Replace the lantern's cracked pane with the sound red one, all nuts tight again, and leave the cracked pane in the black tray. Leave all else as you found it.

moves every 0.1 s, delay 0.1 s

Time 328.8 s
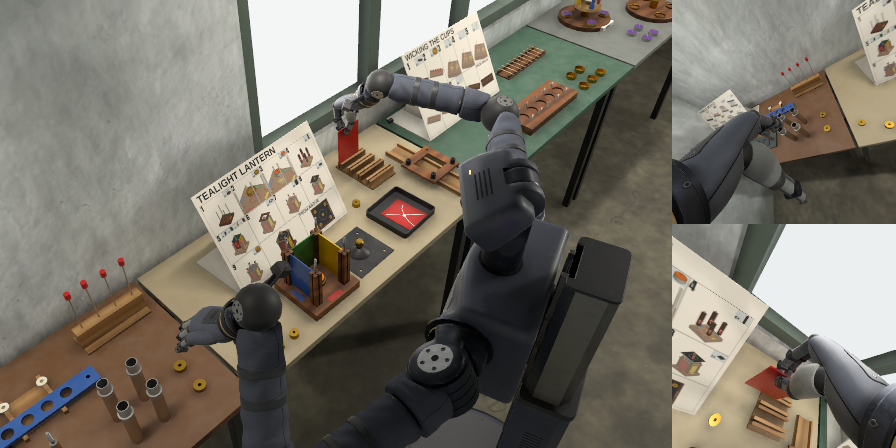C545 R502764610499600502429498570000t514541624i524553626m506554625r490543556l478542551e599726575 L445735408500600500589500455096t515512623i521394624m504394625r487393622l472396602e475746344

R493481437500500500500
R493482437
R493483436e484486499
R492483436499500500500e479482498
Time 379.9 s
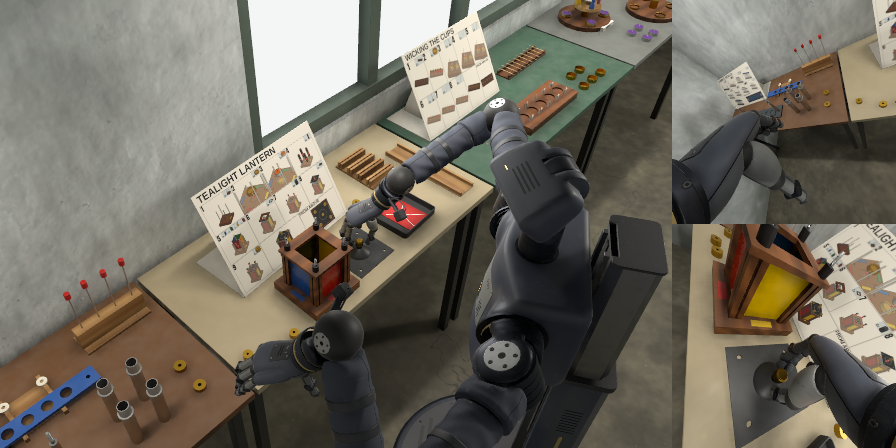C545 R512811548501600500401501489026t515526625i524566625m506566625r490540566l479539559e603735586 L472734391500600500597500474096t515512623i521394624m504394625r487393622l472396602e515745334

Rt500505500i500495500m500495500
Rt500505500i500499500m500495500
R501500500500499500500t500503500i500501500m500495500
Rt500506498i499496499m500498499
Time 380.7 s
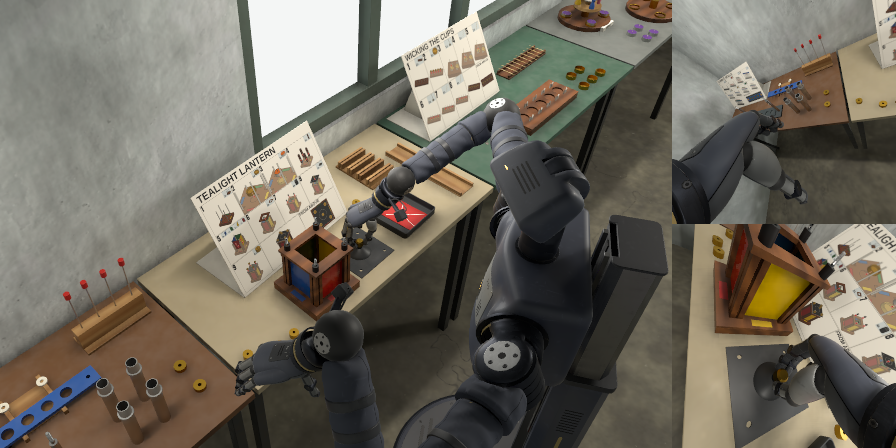C545 R512811548500600500401500488013t515532624i524562626m506560625r490540563l479539557e603735586 L472734391500600500597500474096t515512623i521394624m504394625r487393622l472396602e515745334

Ri498488496r500500497
Rl500501498
R500499500t501519493r500500497l500500498
R500496500
R500492500r500501497l500501498
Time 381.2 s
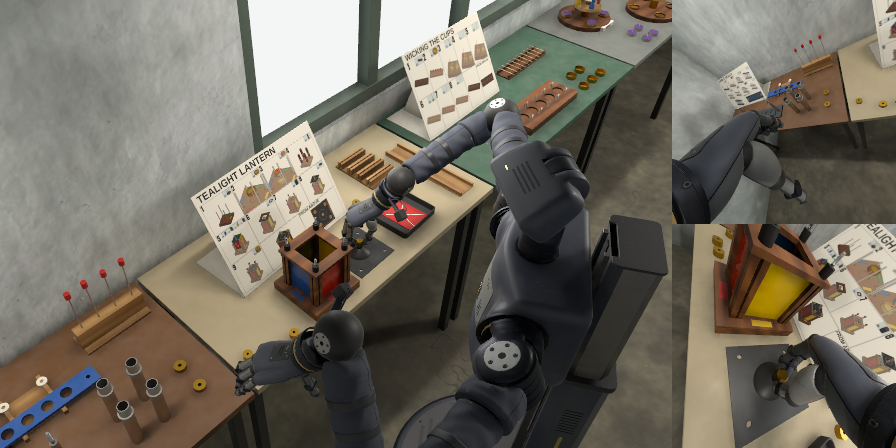C545 R512811548500600500401500488013t515533624i524562626m505560625r490540560l479540554e603735586 L472734391500600500597500474096t515512623i521394624m504394625r487393622l472396602e515745334

R500482500t502521493i498488496l500501498
R499472499t503524491i498486495m500489495
R499458498500501500500t503526490i497485495m500488494r499501499l500501499
R498447497t503527489i497484494m500487494
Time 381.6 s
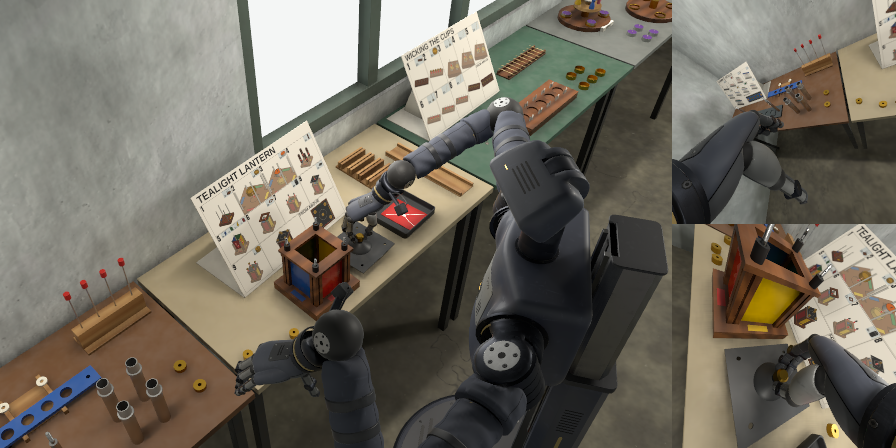C545 R512805548500600500401500488013t515533624i524561625m506560625r490541557l479541552e605735586 L472734391500600500597500474096t515512623i521394624m504394625r487393622l472396602e515745334

R496439495r499501499
R493437492r500501499
R489438488500501500500e483481500
R486440484
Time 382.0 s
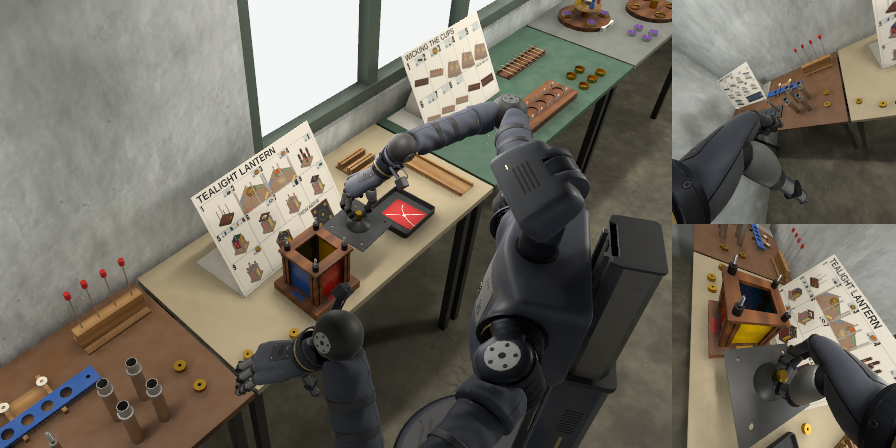C545 R510780546500600500401500489013t515533624i524561626m506560625r490542556l478542551e606732586 L472734391500600500597500474096t515512623i521394624m504394625r487393622l472396602e515745334

R480443478
R475450471
R468463464500501500500e451466488
R463479458e447467483
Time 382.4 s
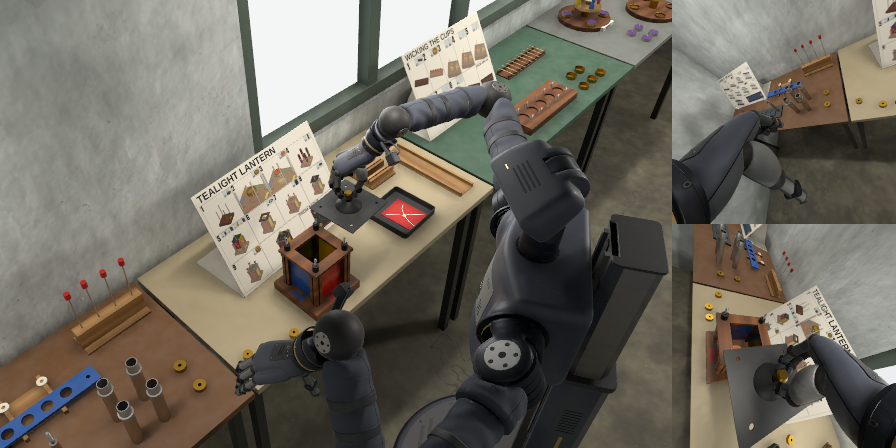C545 R504759538500600500401500490013t515533624i524561626m506560625r490543556l478542551e592720585 L472734391500600500597500474096t515512623i521394624m504394625r487393622l472396602e515745334

R462498457
R466514461
R477524474
R488524487500501501500
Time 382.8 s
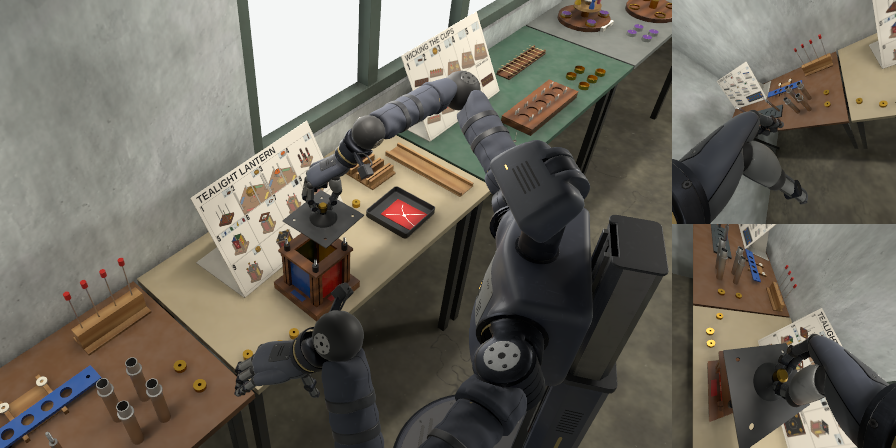C545 R486754519501600500400501491013t515533624i524561626m506560625r490543556l478542551e570710577 L472734390500600500597500474096t515512623i521394624m504394625r487393622l472396602e515745334

R497515496
R500504499
hold
hold
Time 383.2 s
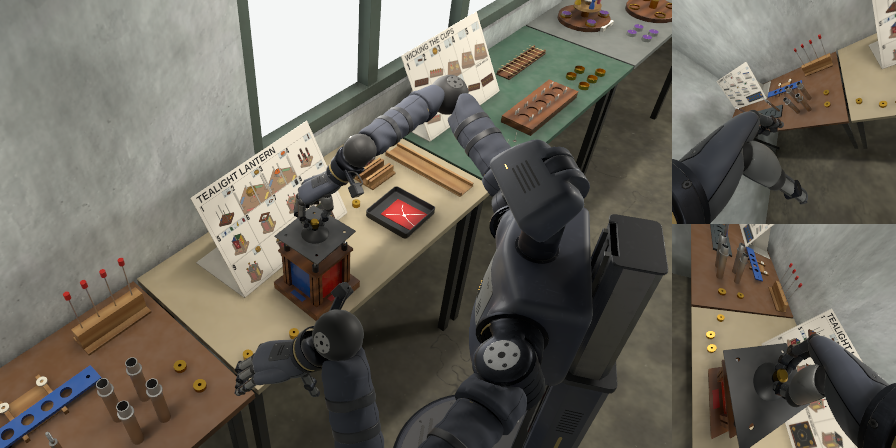C545 R483761515500600500400500491013t515533624i524561626m506560625r490543556l478542551e565712575 L472734391500600500597500474096t515512623i521394624m504394625r487393622l472396602e515745334

R501502500500502500500
R501505500500504500500
R501505500500503500500t505527489
R500504499500502500500
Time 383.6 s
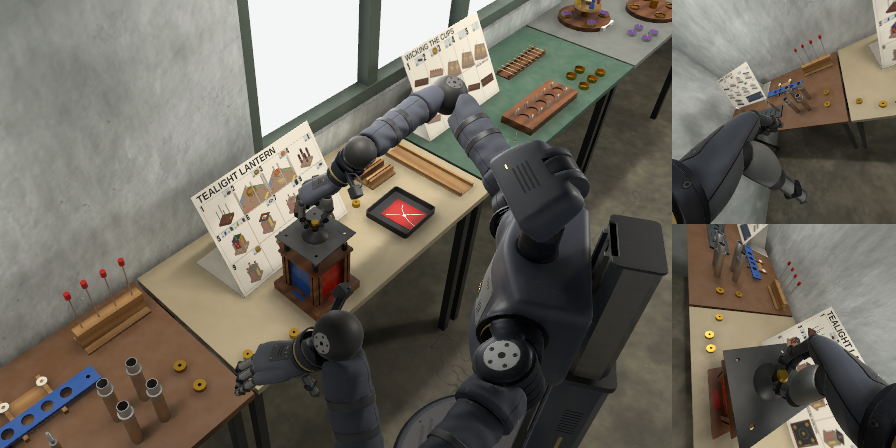C545 R483762515500600500400500493013t515533624i524561626m506560625r490543556l478542551e564712575 L472734391500600500597500474096t515512623i521394624m504394625r487393622l472396602e515745334

R500504499
R500504500
R500503501e500498499
R501503500
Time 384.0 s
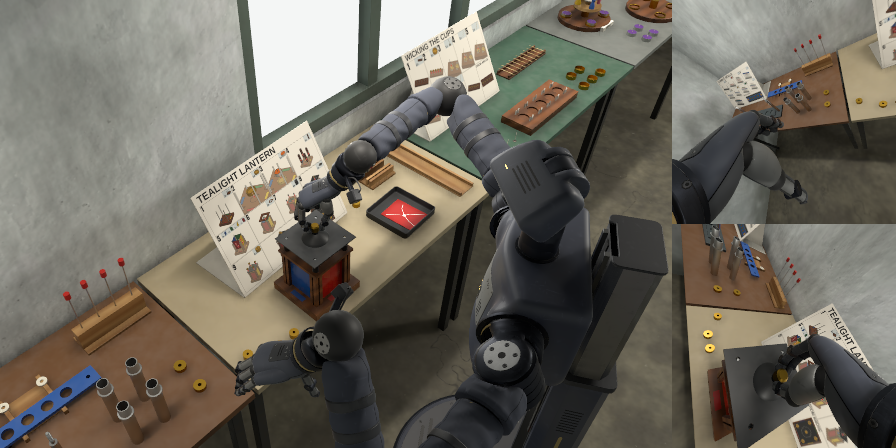C545 R483764515500600500400500496013t515533624i524561626m506559625r490543556l478542551e564713575 L472734391500600500597500474096t515512623i521394624m504394625r487393622l472396602e515745334

R501501500
hold
R500499500
hold
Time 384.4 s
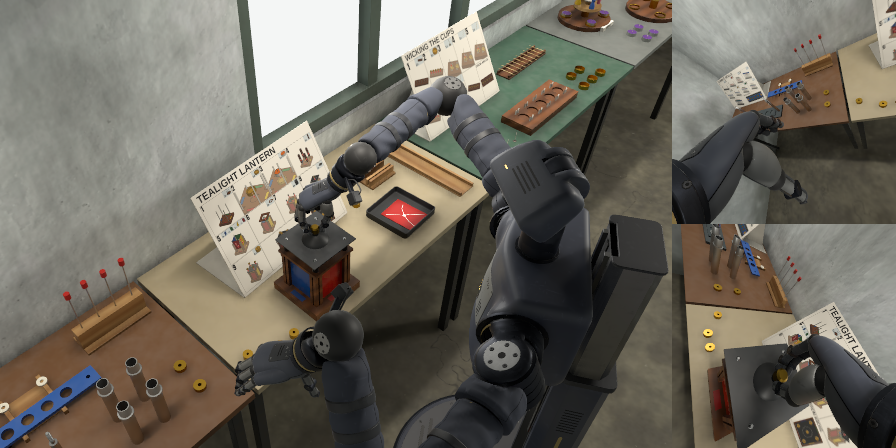C545 R483766515500600500400500496013t515533624i524561626m506559625r490543556l478542551e564712575 L472734391500600500597500474096t515512623i521394624m504394625r487393622l472396602e515745334

hold
R500502500500499500500
R500506500
R500507500500499500500
R500506500
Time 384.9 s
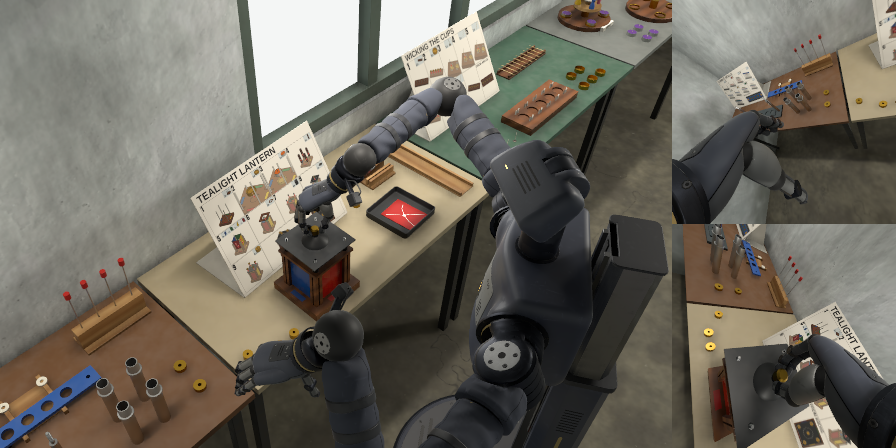C545 R483767515500600500400500495013t515532624i524561626m506559625r490543556l478542551e564713575 L472734391500600500597500474096t515512623i521394624m504394625r487393622l472396602e515745334

R501504501
hold
R501501500
hold
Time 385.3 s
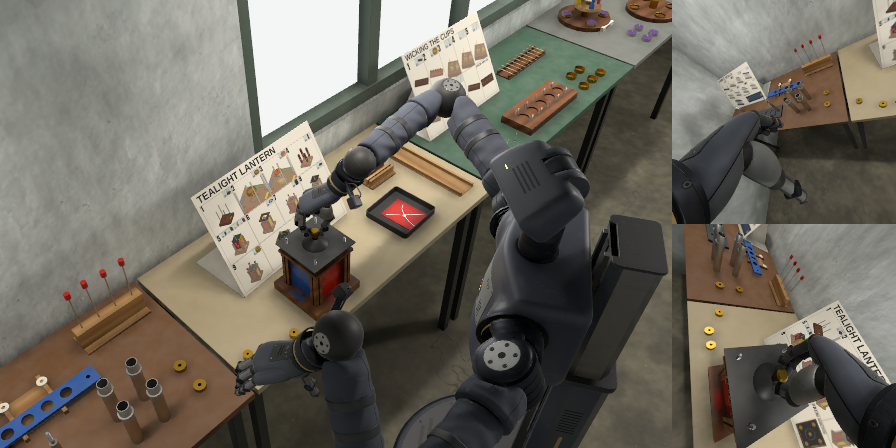C545 R483769516500600500400500495013t516533624i524561626m506559625r490543556l478542551e564714576 L472734391500600500597500474096t515512623i521394624m504394625r487393622l472396602e515745334

hold
Rt503521493i498488496m499491496
Rt501507498i499496499m500497499
Rt500499500i500501500m500501500
Rt500498500i500502500m500502500
Rt500497500i500503500m500503500
Rt500496500i500504500m500504500
Rt500489500i499511500m500513500r500500503l501498502
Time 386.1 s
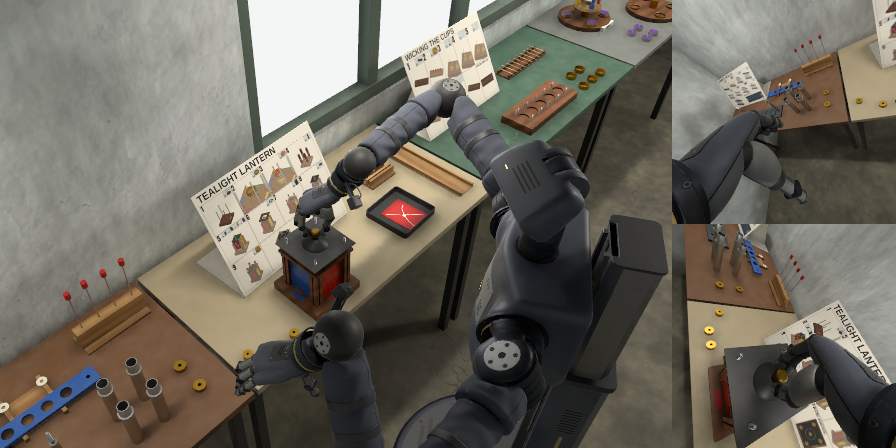C545 R483769515500600500400500495019t515529625i525564626m506562625r490543556l478542551e564714576 L472734391500600500597500474096t515512623i521394624m504394625r487393622l472396602e515745334

Rr500499504l501497503
Rt500493500r500498507l500498506
Rt500498500r500499504l500500504
Rr500501503l500500503
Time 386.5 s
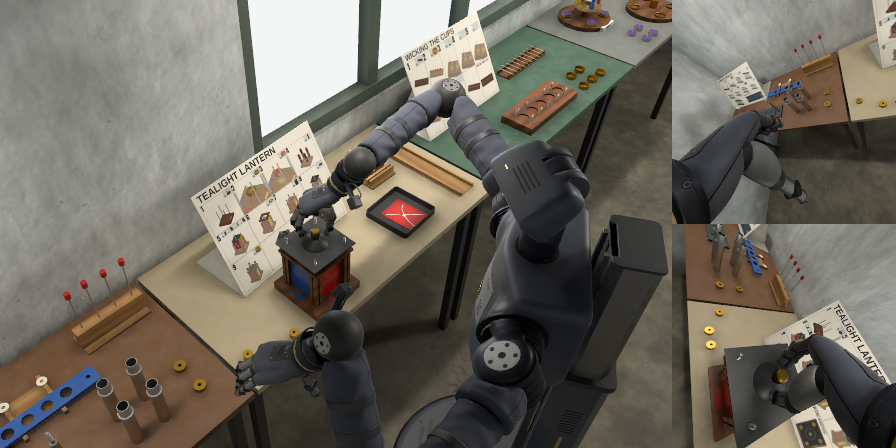C545 R483769515500600500400500495040t515519625i524574626m506574625r490541562l478539556e564714575 L472734391500600500597500474096t515512623i521394624m504394625r487393622l472396602e515745334

Rr500500502l501500502
Rr500500502l500500502
Rl500500502
R500499500r500499501
R500494500r500499501
R500487499r500499501
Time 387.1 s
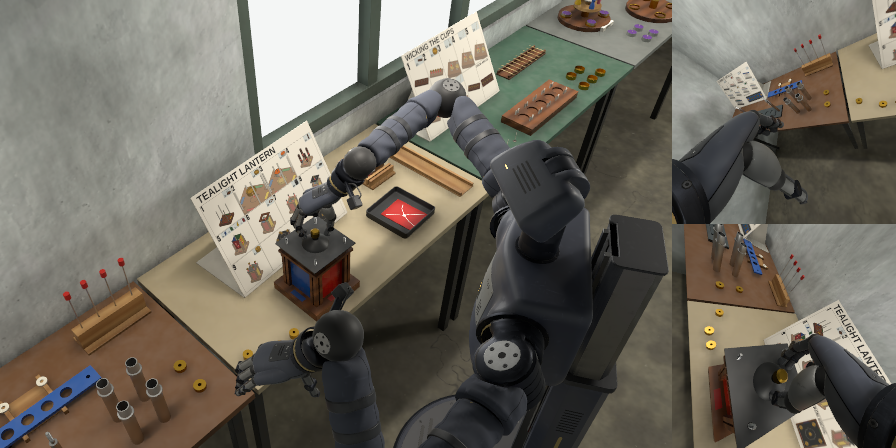C545 R483769515500600500400500495040t515519625i524574626m506575625r490541565l478539559e564714575 L472734391500600500597500474096t515512623i521394624m504394625r487393622l472396602e515745334

R498481496500501500500
R494481491
R485492480500503500500e478487483
R476507469500505500500
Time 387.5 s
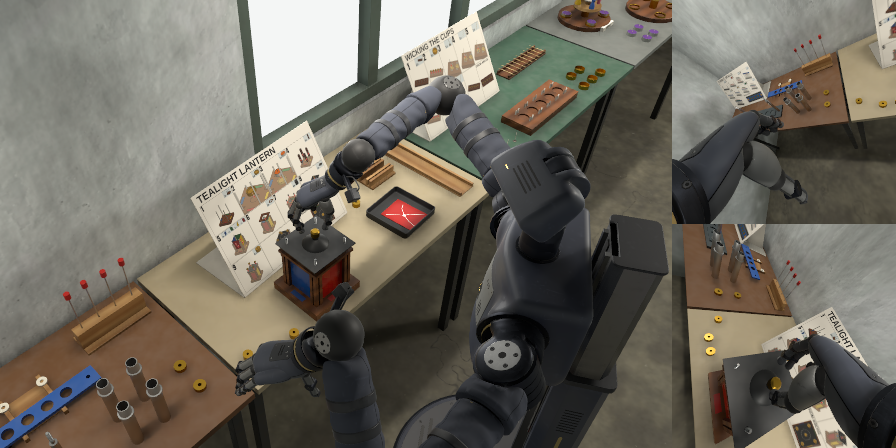C545 R481762513500600500400500496040t515519625i524574626m506575625r490540566l478539559e562711574 L472734391500600500597500474096t515512623i521394624m504394625r487393622l472396602e515745334

R470521460500506500500
R468529457500506500500
R468533457500506500500
R469535458500506501500e457513456
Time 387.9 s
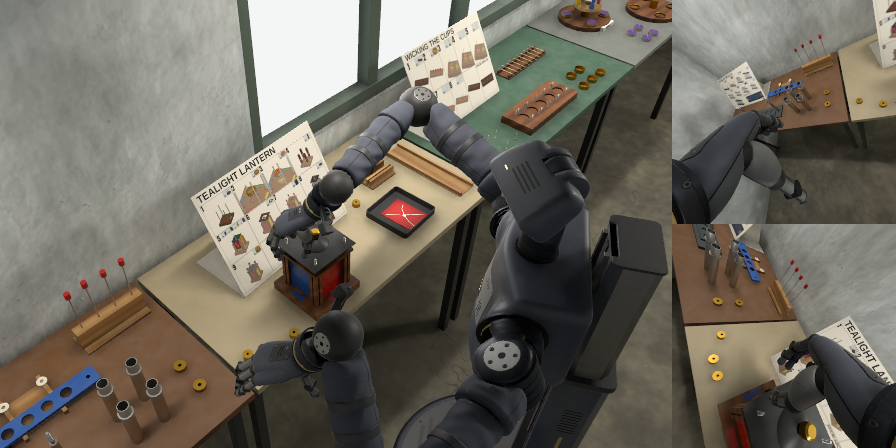C545 R468771496501600500400501505040t515519625i524574626m506575625r490540566l478539559e544710561 L472734390500600500597500474096t515512623i521394624m504394625r487393622l472396602e515745334

R470537458500507501500e461517454
R470538459500507501500e465521452
R470540461500507501500e469526451
R471541463500506501500e474530451
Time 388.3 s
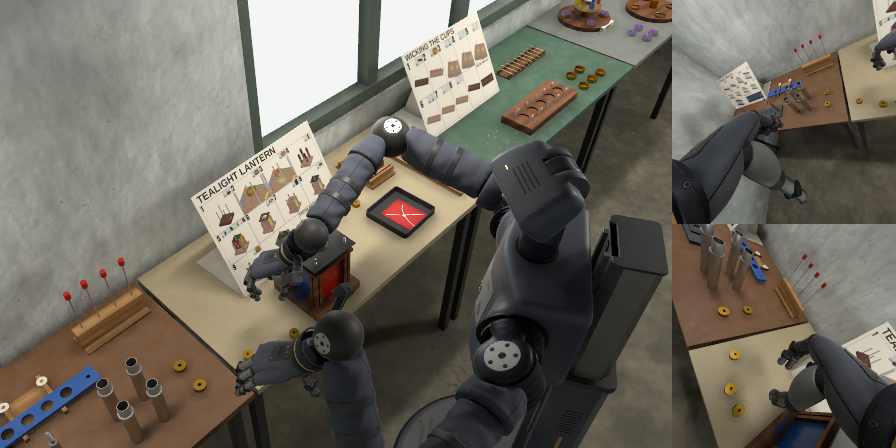C545 R455787478501600500401501515040t515519625i524574626m506575625r490540566l478539559e527718541 L472734390500600500597500474096t515512623i521394624m504394625r487393622l472396602e515745334

R475543465500506501500e480530452
R478542469500506501500e485532454
R484536478500505501500e491533467
R490528488500503501500e497530481
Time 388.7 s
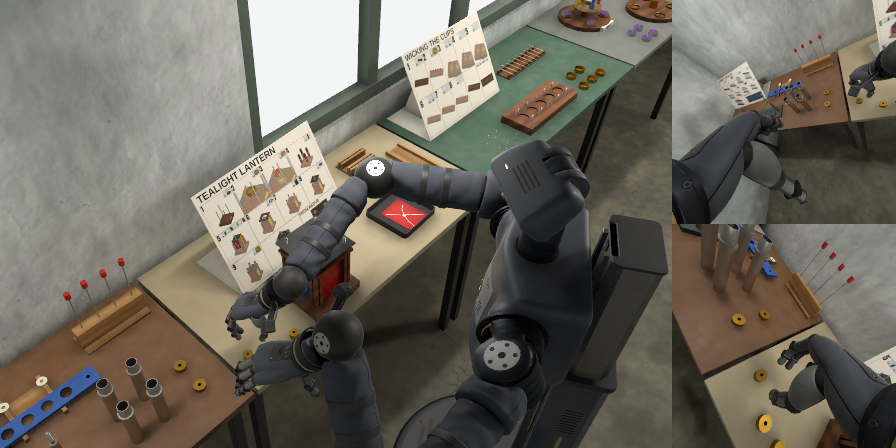C545 R445805463501600500403501523040t515519625i524574626m506575625r490540566l478539559e518731520 L472734390500600500597500474096t515512623i521394624m504394625r487393622l472396602e515745334

R495516496500502501500e499518491
Re500508498
hold
hold
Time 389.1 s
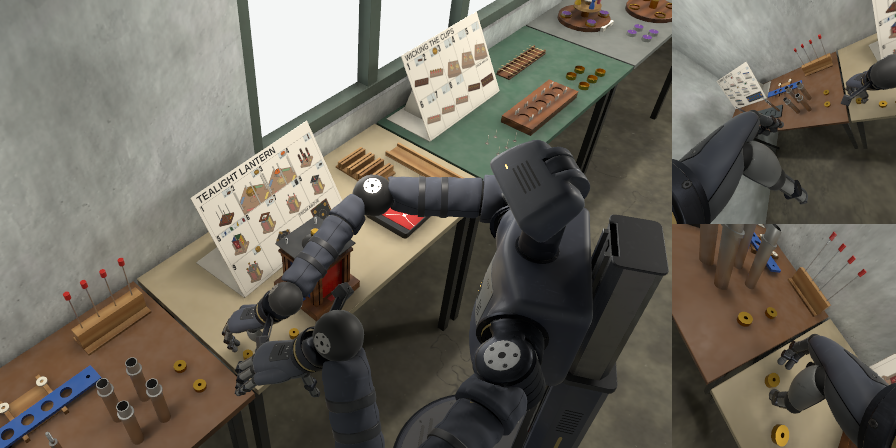C545 R443811461500600500403500526040t515519625i524574626m506575625r490540566l478539559e517739515 L472734391500600500597500474096t515512623i521394624m504394625r487393622l472396602e515745334

R500506501t500505500i500495500m500496500e501508502
R501512502t500506500i500494500m500495500e502517503
R501515501i500494500m500495500e503521502
R501514501t500505500i500493500m500495500e502519500
